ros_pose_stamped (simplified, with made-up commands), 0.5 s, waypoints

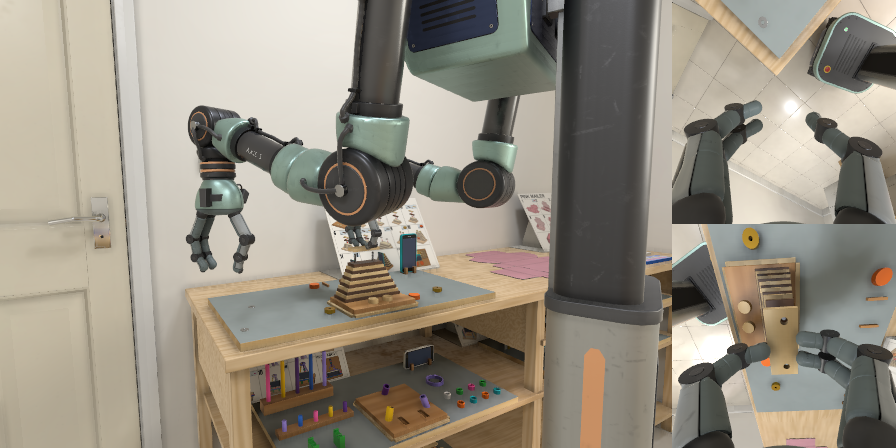R 423 -228 159, 1 0 -100, 91 -41 1, 25, tips 0 -22 130, 12 20 131, -12 20 130. L 436 199 191, 0 0 -100, -96 -27 0, 48, tips 0 33 146, 12 -32 146, -12 -32 146. Base. Camera -150 613 326, 62 -78 -10, -79 -62 -2
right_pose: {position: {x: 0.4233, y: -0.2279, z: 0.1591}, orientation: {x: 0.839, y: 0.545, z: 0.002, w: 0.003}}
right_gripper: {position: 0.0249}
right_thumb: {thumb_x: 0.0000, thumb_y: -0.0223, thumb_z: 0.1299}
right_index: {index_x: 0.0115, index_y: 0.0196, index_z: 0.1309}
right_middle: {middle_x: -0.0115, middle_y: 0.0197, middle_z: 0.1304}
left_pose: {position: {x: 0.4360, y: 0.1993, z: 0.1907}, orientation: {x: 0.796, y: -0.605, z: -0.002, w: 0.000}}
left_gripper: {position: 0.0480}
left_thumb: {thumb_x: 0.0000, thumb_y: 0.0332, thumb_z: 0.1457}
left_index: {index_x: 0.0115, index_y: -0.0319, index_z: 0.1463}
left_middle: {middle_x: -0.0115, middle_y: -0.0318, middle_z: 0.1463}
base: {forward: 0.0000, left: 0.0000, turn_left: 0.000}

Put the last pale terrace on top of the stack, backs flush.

right_pose: {position: {x: 0.4222, y: -0.2290, z: 0.1490}, orientation: {x: 0.838, y: 0.546, z: -0.001, w: 0.001}}
right_gripper: {position: 0.0108}
right_thumb: {thumb_x: 0.0000, thumb_y: -0.0064, thumb_z: 0.1208}
right_index: {index_x: 0.0115, index_y: 0.0075, index_z: 0.1256}
right_middle: {middle_x: -0.0115, middle_y: 0.0086, middle_z: 0.1253}
left_pose: {position: {x: 0.4357, y: 0.1983, z: 0.1911}, orientation: {x: 0.797, y: -0.604, z: 0.003, w: -0.004}}
left_gripper: {position: 0.0488}
left_thumb: {thumb_x: 0.0000, thumb_y: 0.0333, thumb_z: 0.1448}
left_index: {index_x: 0.0115, index_y: -0.0322, index_z: 0.1463}
left_middle: {middle_x: -0.0115, middle_y: -0.0321, middle_z: 0.1464}
base: {forward: 0.0000, left: 0.0002, turn_left: 0.000}
